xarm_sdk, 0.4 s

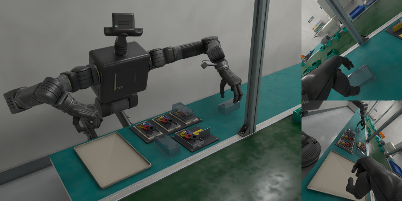R 499 -345 121, 0 0 -100, 17 98 0, 7, tips 18 31 107, 18 63 108, 6 43 74, -10 40 66, -21 39 60. L 546 342 65, 0 0 -100, -100 -10 0, 60, tips 15 -9 124, 24 -84 125, 7 -84 125, -10 -40 66, -21 -39 60. Base. Camera 1400 -604 661, -78 46 -43, 54 84 -7
right.set_servo_cartesian([499.4, -344.6, 121.3, 179.9, -0.1, 169.9])
right.set_gripper_position(62)
right.move_thumb(17.9, 31.2, 106.9)
right.move_index(17.8, 63.1, 108.1)
right.move_middle(6.1, 43.3, 74.2)
right.move_ring(-9.8, 39.9, 66.0)
right.move_little(-21.1, 38.8, 59.8)
left.set_servo_cartesian([545.7, 342.4, 65.2, -180.0, 0.2, -84.5])
left.set_gripper_position(535)
left.move_thumb(15.1, -8.8, 124.4)
left.move_index(23.9, -84.1, 125.5)
left.move_middle(6.7, -84.4, 125.2)
left.move_ring(-9.7, -40.4, 65.9)
left.move_little(-20.9, -38.9, 59.5)
base.move(0.0, 0.0, 0.0)

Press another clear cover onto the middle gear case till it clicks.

right.set_servo_cartesian([499.5, -344.4, 121.3, 179.9, -0.1, 169.9])
right.set_gripper_position(57)
right.move_thumb(18.0, 31.3, 106.8)
right.move_index(17.3, 62.4, 107.9)
right.move_middle(6.0, 43.5, 74.5)
right.move_ring(-9.8, 39.9, 65.5)
right.move_little(-20.8, 38.7, 59.8)
left.set_servo_cartesian([546.6, 342.9, 42.9, -180.0, 0.2, -85.0])
left.set_gripper_position(537)
left.move_thumb(14.9, -8.7, 124.5)
left.move_index(23.9, -84.3, 125.5)
left.move_middle(6.7, -84.3, 125.2)
left.move_ring(-9.8, -40.7, 65.2)
left.move_little(-20.6, -38.9, 59.6)
